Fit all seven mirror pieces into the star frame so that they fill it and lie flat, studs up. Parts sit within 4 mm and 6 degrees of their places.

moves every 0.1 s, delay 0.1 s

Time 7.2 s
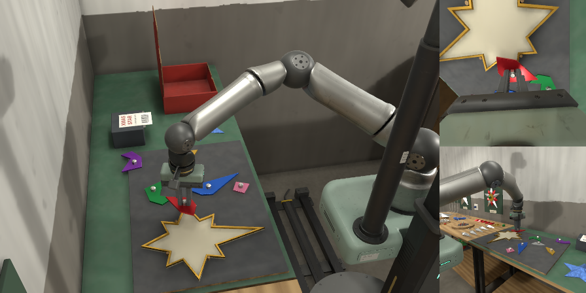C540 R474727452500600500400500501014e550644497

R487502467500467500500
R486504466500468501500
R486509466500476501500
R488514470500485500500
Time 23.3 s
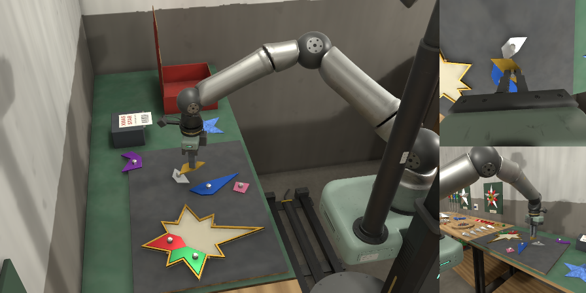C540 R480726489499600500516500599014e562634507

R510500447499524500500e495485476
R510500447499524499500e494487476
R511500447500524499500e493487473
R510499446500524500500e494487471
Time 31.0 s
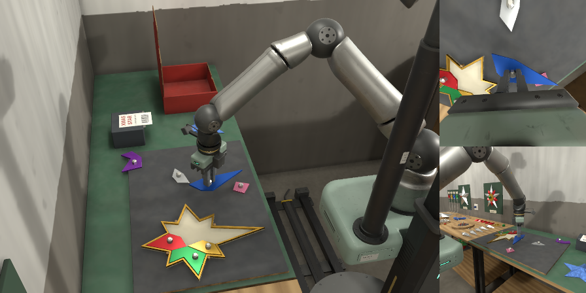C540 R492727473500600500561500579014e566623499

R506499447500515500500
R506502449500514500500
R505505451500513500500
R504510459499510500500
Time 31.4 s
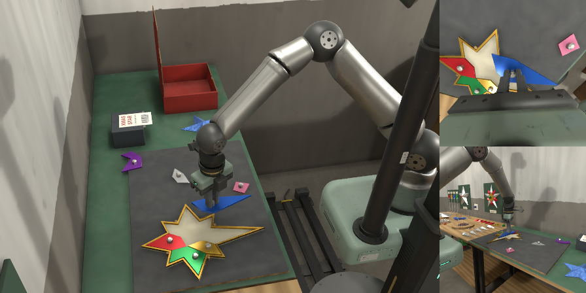C540 R494727450500600500577500563014e562620486

R503516470499506500500
R502516483
R500514493
R500510499
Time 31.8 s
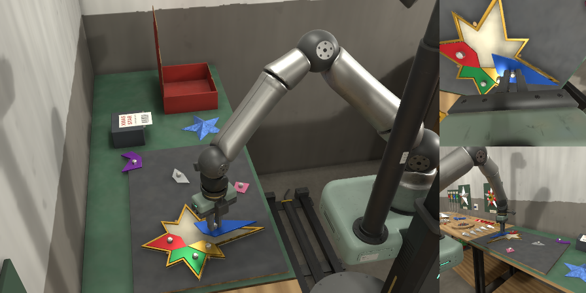C540 R496733436500600500584500555014e557622478

R500507500
R500504500
R500503501e499502502
Re499502502
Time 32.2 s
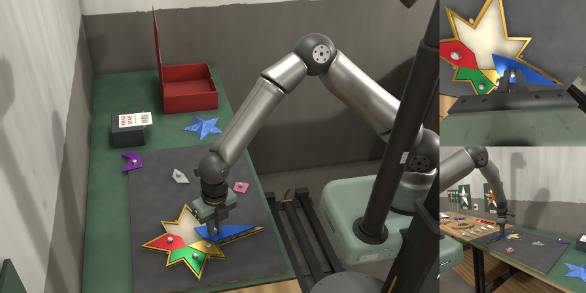C540 R496736436500600499584500555014e555623477

hold
hold
R500501500
R500503500
R500504500501501500500
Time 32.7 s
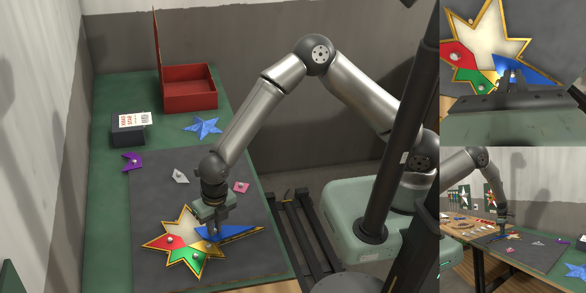C540 R496737436500600499583500555014e555624478

R500504500
R500504500500500500500
R500504500
hold
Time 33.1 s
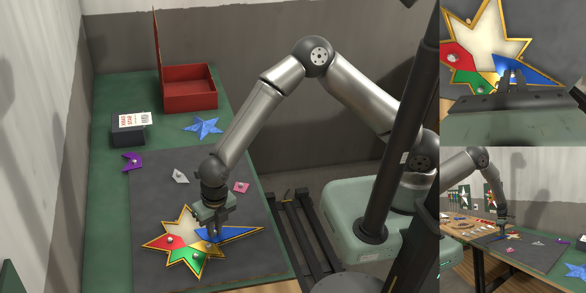C540 R496739436500600500584500555014e554625477

hold
R500501500500500500514
hold
hold
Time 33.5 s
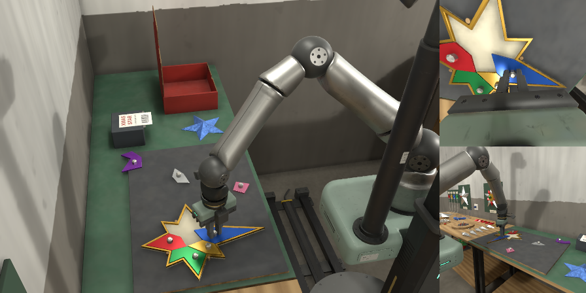C540 R496739436500600500584500555027e554625477

hold
R500498500
R500491500
R498483500500497500500
R487475497501486501500
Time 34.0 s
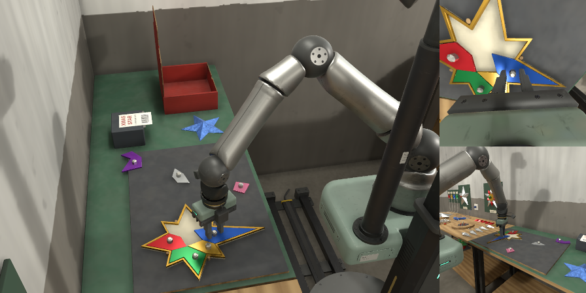C540 R496738436500600500584500555028e555624477

R474472494501475501500e496507504
R467480492501469501500e487518503
R464491492501467501500
R464497490501467501500
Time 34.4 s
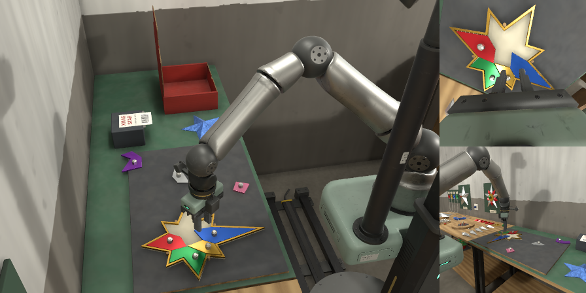C540 R486727434498600501561500579028e553627478

R464500490501467502500
R464501491500467502500
R464500491500467502500
R462500490500467502500
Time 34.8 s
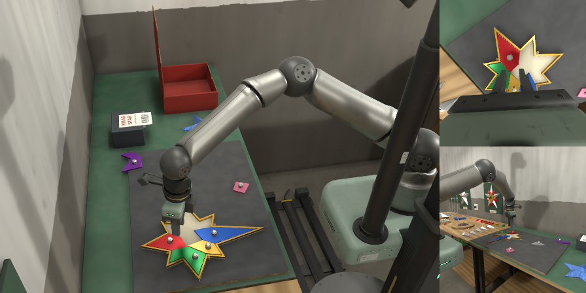C540 R470726430496600500514500599028e545639475

R461501489500468502500
R465503491500473501500
R471504492500481501500
R478504494500489501500
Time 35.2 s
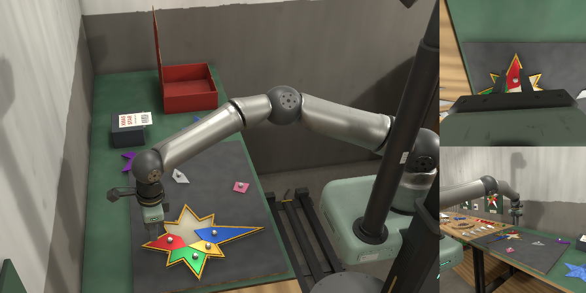C540 R453727426495600498468501595028e537655465

R486504497
R492504499
R496503499
R498502500
